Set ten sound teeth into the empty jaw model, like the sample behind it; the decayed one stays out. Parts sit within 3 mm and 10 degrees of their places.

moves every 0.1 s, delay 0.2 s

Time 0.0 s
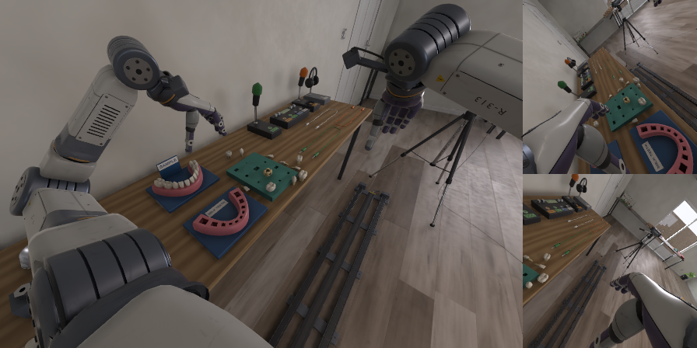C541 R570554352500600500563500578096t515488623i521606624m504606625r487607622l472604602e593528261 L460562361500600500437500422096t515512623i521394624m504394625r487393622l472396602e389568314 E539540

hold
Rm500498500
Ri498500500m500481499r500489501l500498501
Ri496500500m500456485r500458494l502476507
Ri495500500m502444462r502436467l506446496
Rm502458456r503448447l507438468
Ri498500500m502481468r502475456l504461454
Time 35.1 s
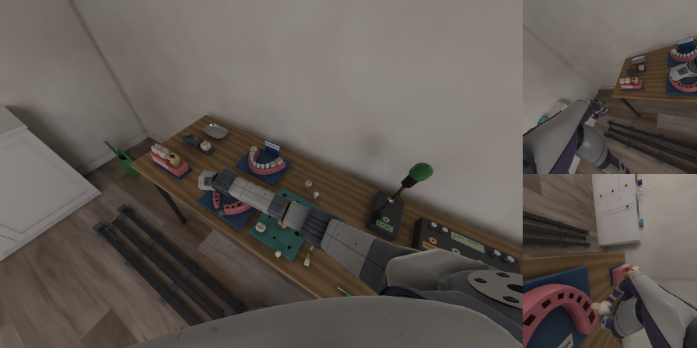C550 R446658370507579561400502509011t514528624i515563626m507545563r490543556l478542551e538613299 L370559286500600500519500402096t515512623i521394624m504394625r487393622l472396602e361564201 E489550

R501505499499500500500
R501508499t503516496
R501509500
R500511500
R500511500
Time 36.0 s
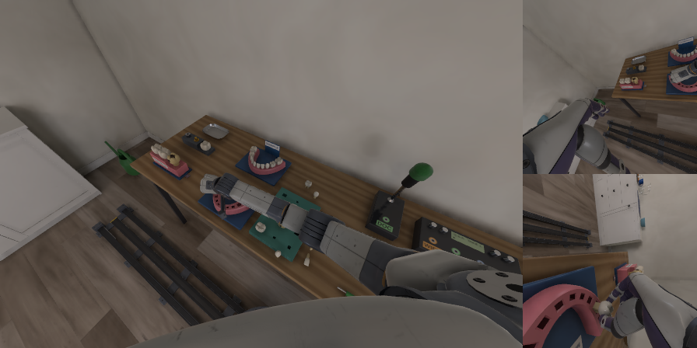C550 R447664370507580560400502509011t515528624i515563626m507545563r490543556l478542551e537614298 L370559286500600500519500402096t515512623i521394624m504394625r487393622l472396602e361564201 E489550

R500504500
R500503500
Rt501517495
hold
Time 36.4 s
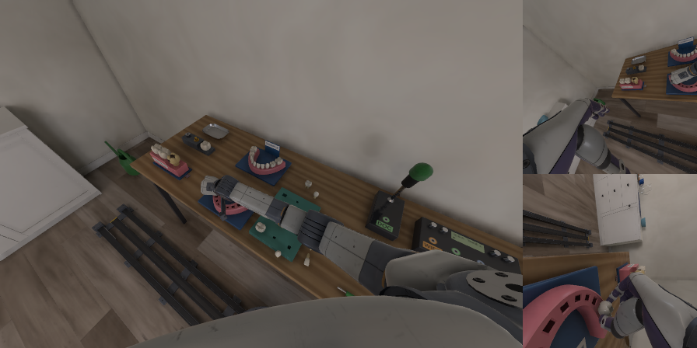C550 R447666370507580560400502509011t515528624i515563625m507545563r490543556l478542551e536614298 L370559286500600500519500402096t515512623i521394624m504394625r487393622l472396602e361564201 E489550

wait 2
Rt501512497i502488497
Rt500504499i500496499
Rt500499500i500501500
Rt500497500i500503500
Rt500496500i500504500
hold
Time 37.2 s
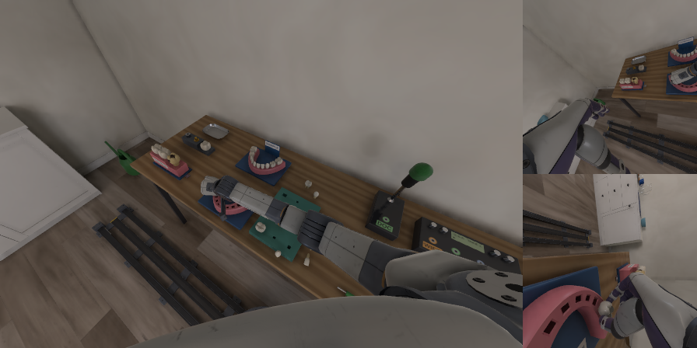C550 R447667370507580560400502509013t515526625i515564626m507545563r490543556l478542551e536614298 L370559286500600500519500402096t515512623i521394624m504394625r487393622l472396602e361564202 E489550

Rt500499500i500503500m500499502r500499502l500499501
Rt500501500m500499506r500498504l501498503
Rr501497505l501498506
Rm500500506r500499506l500499504
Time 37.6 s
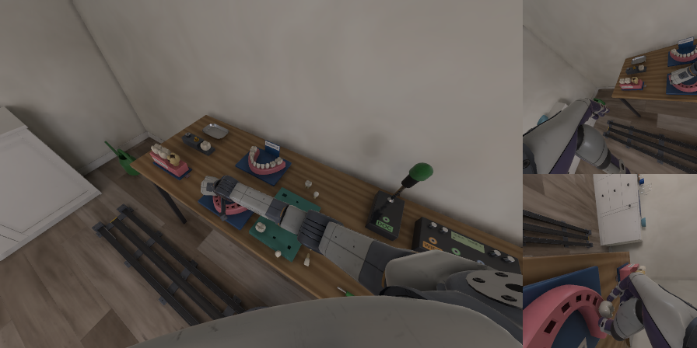C550 R447667370507580560400502509018t515524624i515568626m507544564r490542557l478541552e536614298 L370559286500600500519500402096t515512623i521394624m504394625r487393622l472396602e361564201 E489550

Ri500499500m500500502l500500502
Rm500500502r500500504l500500502
Rm500500502r500500502
Rr500500502
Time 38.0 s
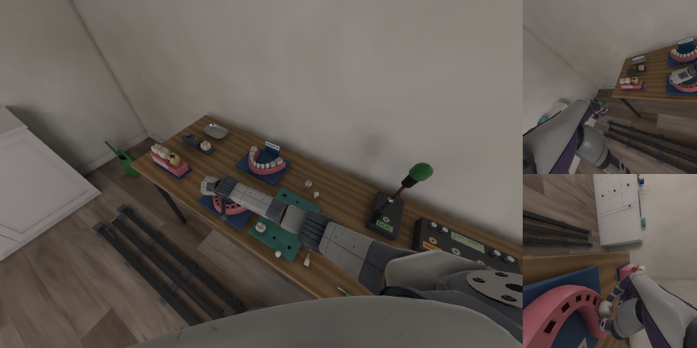C550 R447667370507580560400502509017t515525624i515569626m507544570r490541563l478540556e536614298 L370559286500600500519500402096t515512623i521394624m504394625r487393622l472396602e361564201 E489550

R500497500m499500502l501500501
R500491500m499500502r500500501
R506486498500499500500t500501500m500500502l500500501
R515483494501498500500m500500502
R531484488501497500500l500499501
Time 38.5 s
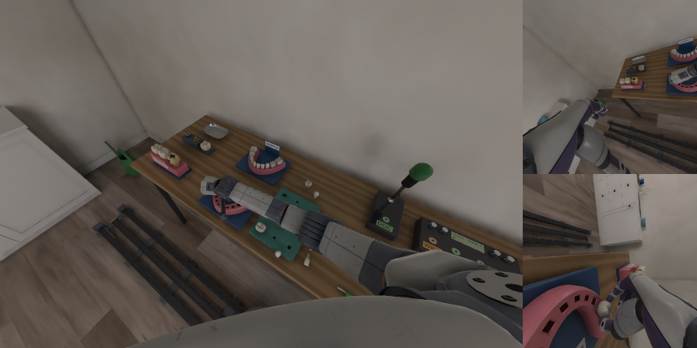C550 R447666369507580560400502509016t515525624i515568626m506543572r490540566l479540558e537614298 L370559286500600500519500402096t515512623i521394624m504394625r487393622l472396602e361564201 E489550

R547487482502496500500
R560491477502496500500
R565495474502496500500
R566497474502496500500
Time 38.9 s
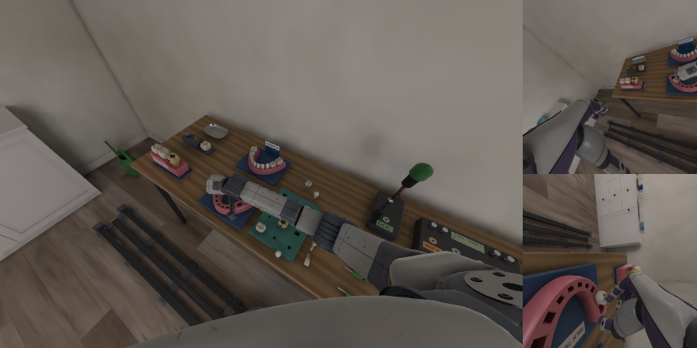C550 R457659366505579562400502505015t515526624i515569626m506543574r490540566l478539559e550616297 L370559286500600500519500402096t515512623i521394624m504394625r487393622l472396602e361564201 E489550

R566499474502496500500
R565500475502496500500
R566501474502496500500
R565502475502496500500
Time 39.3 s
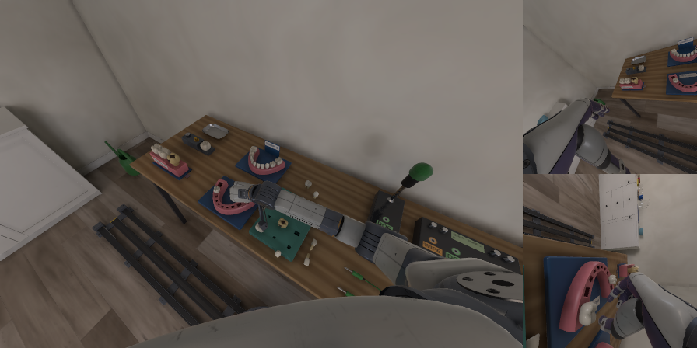C550 R481657356501577564400501500015t515526624i515569626m506543574r490540566l478539560e577617290 L370559286500600500519500402096t515512623i521394624m504394625r487393622l472396602e361564201 E489550

R565503475502497500500
R565504475502497500500
R565504475502497500500
R565506475502496500500
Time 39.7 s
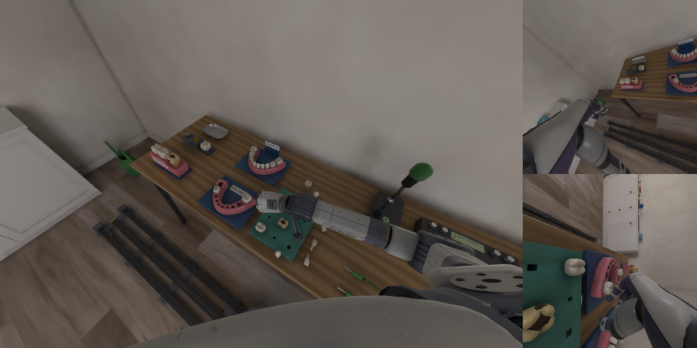C550 R506658346497575566400501495015t515526624i515569626m506543574r490540566l478539560e603608280 L370559286500600500519500402096t515512623i521394624m504394625r487393622l472396602e361564201 E489550

R565507475502496501500
R565509475502497501500
R564510475502497500500
R563513475502497500500
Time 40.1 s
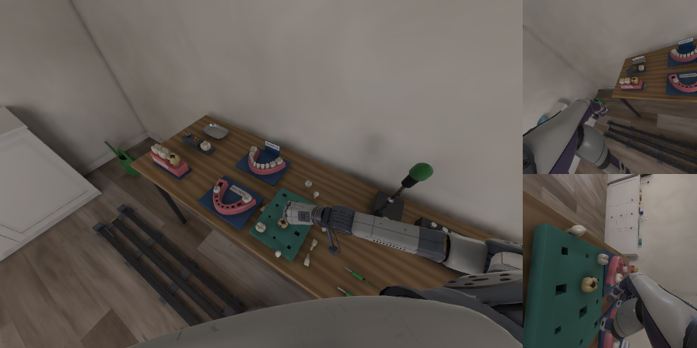C550 R531660337494573568400501490015t515526624i515569626m506543574r490540566l478539560e622591269 L370559286500600500519500402096t515512623i521394624m504394625r487393622l472396602e361564201 E489550

R561515476502496500500
R555517478501497500500
R544517483501497500500
R530515489
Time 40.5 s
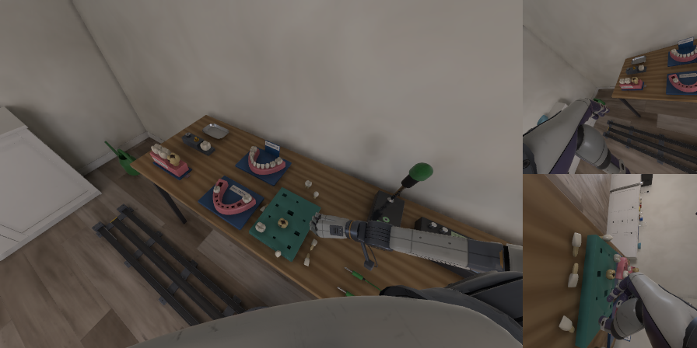C550 R555664327490571570401500486015t515526624i515569626m506543574r490540566l478539560e632575259 L370559286500600500519500402096t515512623i521394624m504394625r487393622l472396602e361564202 E489550

R515509495
R505504498
hold
hold
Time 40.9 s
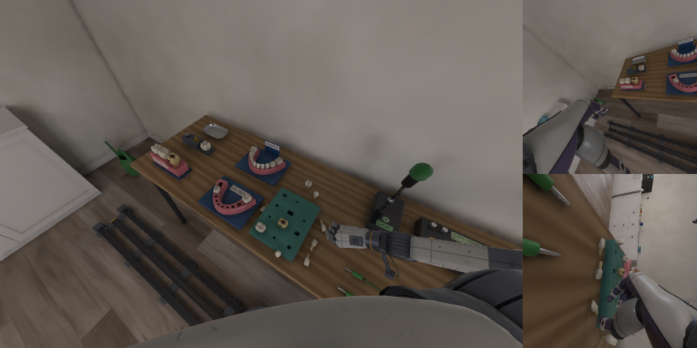C550 R568670322488570570401500483015t515526624i515568626m506543574r490540566l478539560e634571257 L370559286500600500519500402096t515512623i521394624m504394625r487393622l472396602e361564201 E489550

R500500500
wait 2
R495503505
R490506510500501500500
R487512515500502500500
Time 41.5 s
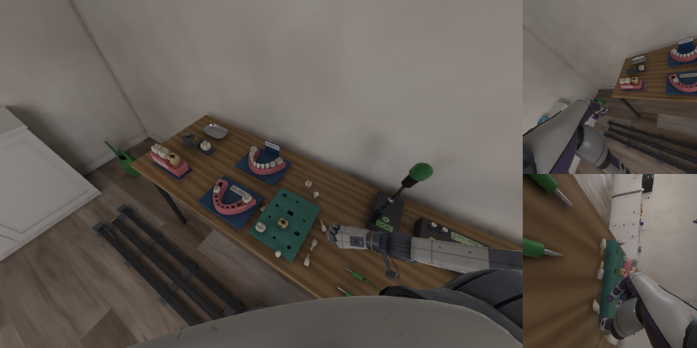C550 R569670322488570570401500483015t515526624i515568626m506543574r490540566l478539560e634571257 L370559286500600500519500402096t515512623i521394624m504394625r487393622l472396602e361564201 E489550

R488517516
R491519513
R495517509
R498513505
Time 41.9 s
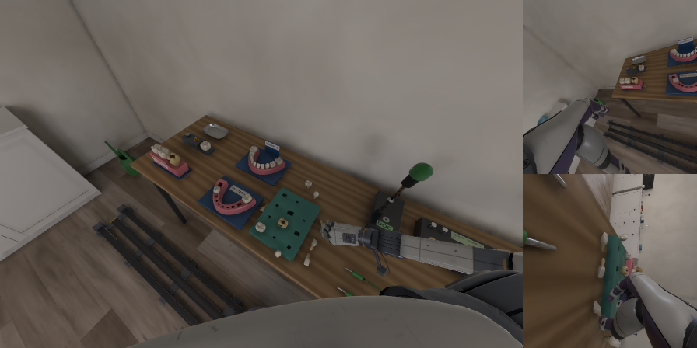C550 R565674327489570570401500485015t515526624i515568626m506543574r490540566l478539560e631578258 L370559286500600500519500402096t515512623i521394624m504394625r487393622l472396602e361564202 E489550

R500509504
R500505502
hold
R500501500
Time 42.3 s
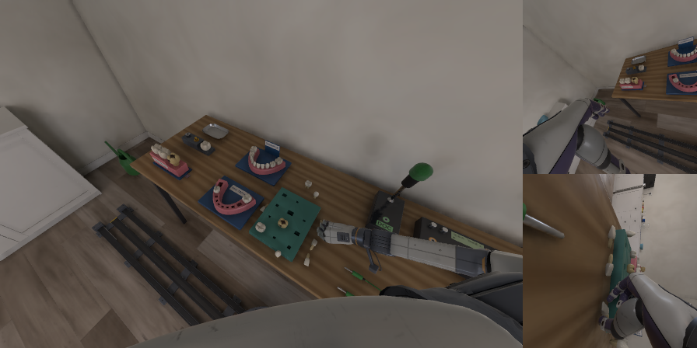C550 R563679329490570570401500485015t515526624i515569626m506543574r490540566l478539560e629583260 L370559286500600500519500402096t515512623i521394624m504394625r487393622l472396602e361564202 E489550

Rt500505500i500493500
hold
Rt500505500i500493500
Rt500505500i501493500
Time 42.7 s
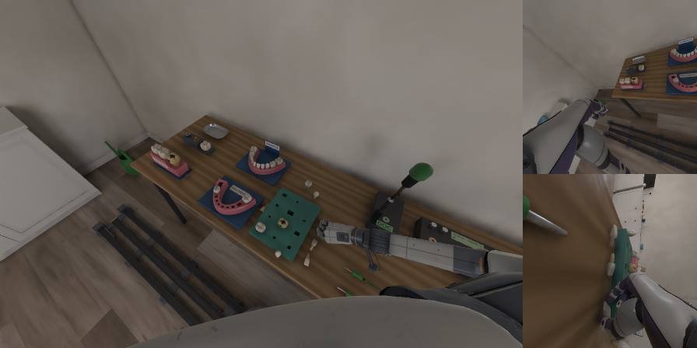C550 R563680330489570570401500485012t515528625i515566626m506543574r490540566l478539560e628584261 L370559286500600500519500402096t515512623i521394624m504394625r487393622l472396602e361564202 E489550

Rt500504500i501493500
Rt500501500i501496500
Rt501506498i501492497m500500499r500500499
Rt501513496i502487495m500500497r500500497l501500497
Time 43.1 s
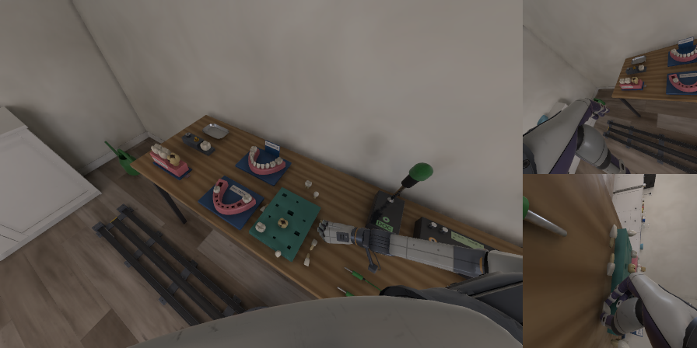C550 R563680330489570570401500485005t515531625i516560627m506543574r490540566l478539560e628584261 L370559286500600500519500402096t515512623i521394624m504394625r487393622l472396602e361564202 E489550

Rt502517494i503484493
Rm500500497r500500497
Rt501518494i502484494m500500497r500500497l501501497
Rm500500497
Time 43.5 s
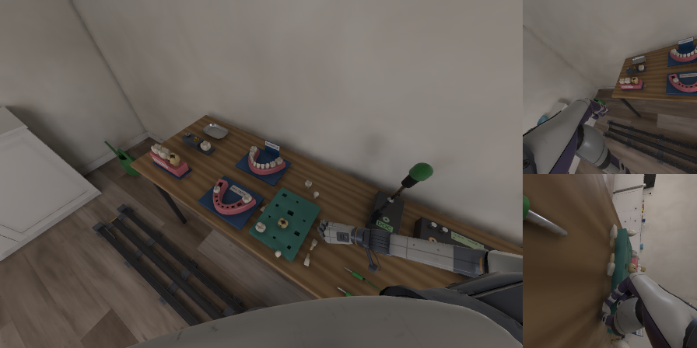C550 R563680330489570570401500485004t515532624i517557626m506543572r490540563l479539557e628584261 L370559286500600500519500402096t515512623i521394624m504394625r487393622l472396602e361564201 E489550

Rm500500497r500500497
Rt502517495i503484494m500500497r500500497l500500498
R500496500500501501500
R499491500499501500500m500500497r500501497l500500498
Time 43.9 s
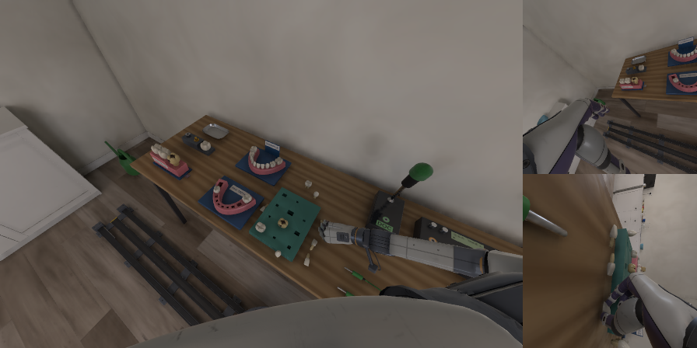C550 R563680330490570570401500485003t515532624i516558626m506544568r490540560l479540554e628584261 L370559286500600500519500402096t515512623i521394624m504394625r487393622l472396602e361564201 E489550

R495484501496503500500
R487480504492505499500m500500497l500501499
R481478506489507499500
R478477507488508499500m500501498r499501499l500501499
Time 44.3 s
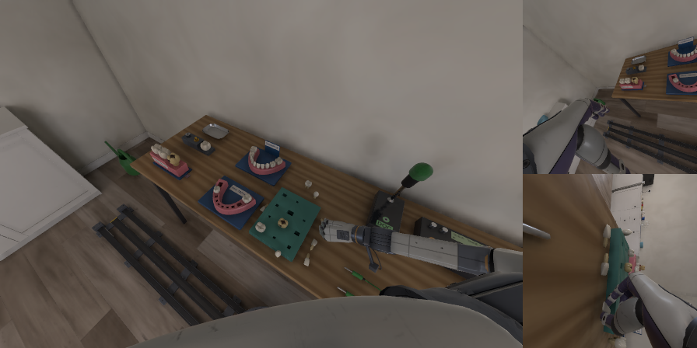C550 R562676330491572568401500488003t515532624i516558626m506544565r490541557l479540552e629581261 L370559286500600500519500402096t515512623i521394624m504394625r487393622l472396602e361564202 E489550

R477479507487508500500
R474483507487508500500
R473485508487508500500r500502499l500501500e491495528
R471486508487508500500
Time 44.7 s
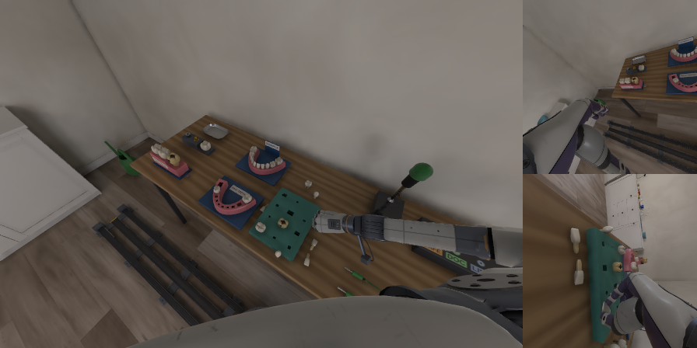C550 R554668332498583556400499498004t515533624i516558626m506545563r490542556l478541551e630575270 L370559286500600500519500402096t515512623i521394624m504394625r487393622l472396602e361564202 E489550

R466486509485509501500
R452483514481513502500
R439482517476516504500e468524539
R431482519474517505500
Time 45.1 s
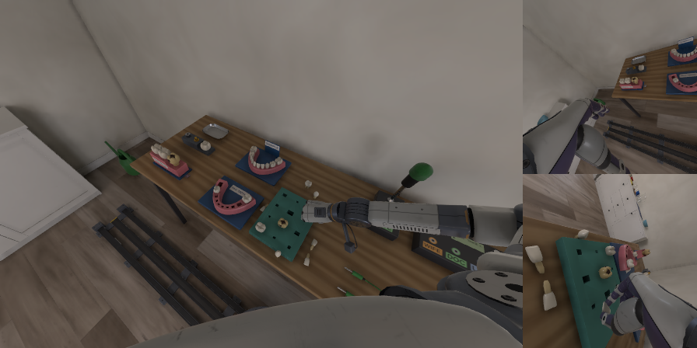C550 R542663335504592540401500510004t515533624i516558626m506545563r490543556l478542551e626574280 L370559286500600500519500402096t515512623i521394624m504394625r487393622l472396602e361564202 E489550

R431485520474517507500
R432487520475517508500
R433489519476517509500
R433491518476517511500
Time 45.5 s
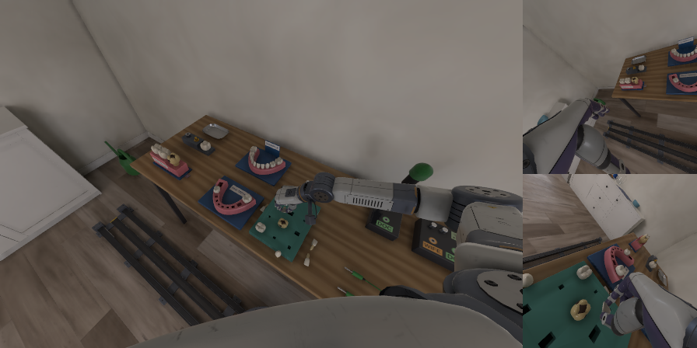C550 R517657340502600506405500532004t515533624i516558626m506545563r490543556l478542551e612583295 L370559286500600500519500402096t515512623i521394624m504394625r487393622l472396602e361564201 E489550

R433494519477517513500
R434496519477518514500
R434498518478518515500e448519514
R434500518478519517500e448521508
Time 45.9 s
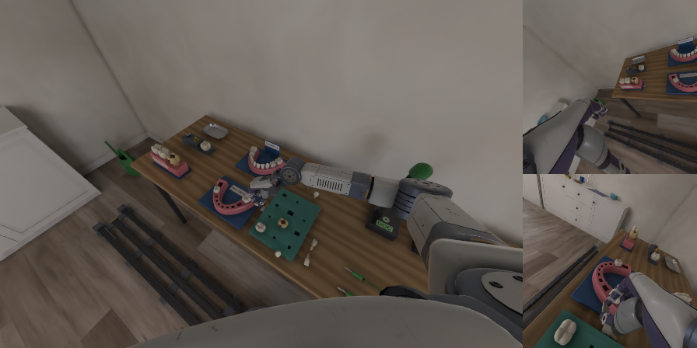C550 R490654346485596475415500552004t515533624i516558626m506545563r490543556l478542551e592592307 L370559286500600500519500402096t515512623i521394624m504394625r487393622l472396602e361564201 E489550

R438502517480519519500e450523500
R443506515480519521500e452527492
R454509512484518519500
R472513507489513514500
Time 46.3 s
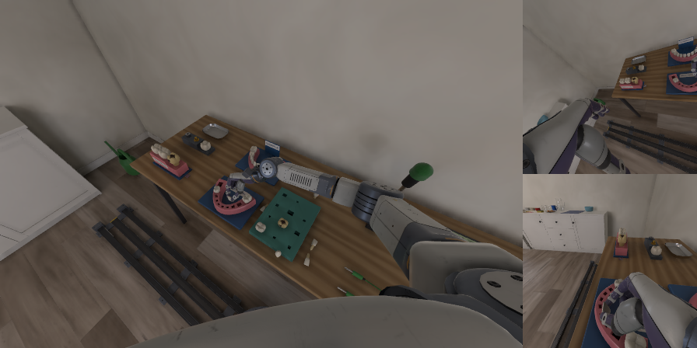C550 R464653352456578456430501571004t515533624i516558626m506545563r490543556l478542551e571600311 L370559286500600500519500402096t515512623i521394624m504394625r487393622l472396602e361564201 E489550

R488512504495507508500
R498508502498503503500
R500503501500502501500
Rt503517494
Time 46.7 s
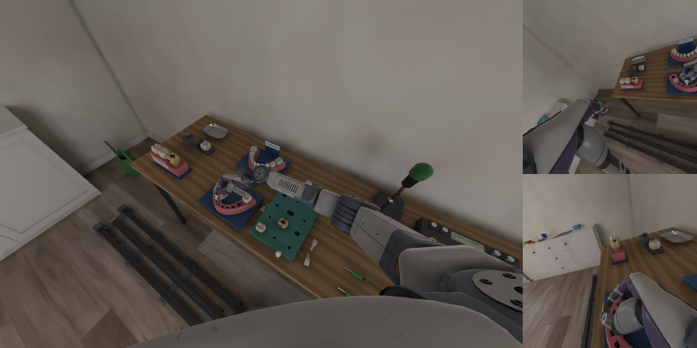C550 R453657355438563453441501581004t515533624i516558626m506545563r490543556l478542551e559608307 L370559286500600500519500402096t515512623i521394624m504394625r487393622l472396602e361564202 E489550

hold
R500501500
hold
hold
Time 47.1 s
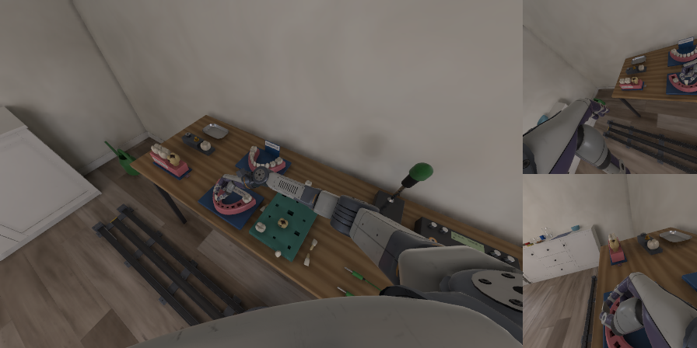C550 R453657355437563454442501581004t517533624i516558626m506545563r490543556l478542551e559608306 L370559286500600500519500402096t515512623i521394624m504394625r487393622l472396602e361564202 E489550

hold
R500502499501500500500
R500505498502500499500
R500508498
R500510499
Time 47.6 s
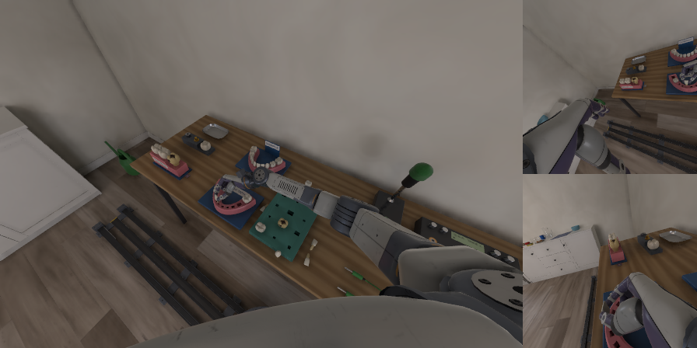C550 R453658355437563455442501581004t517533624i516558626m506545563r490543556l478542551e559608306 L370559286500600500519500402096t515512623i521394624m504394625r487393622l472396602e361564202 E489550

R500512500
R500512500
R500512500
R500511500
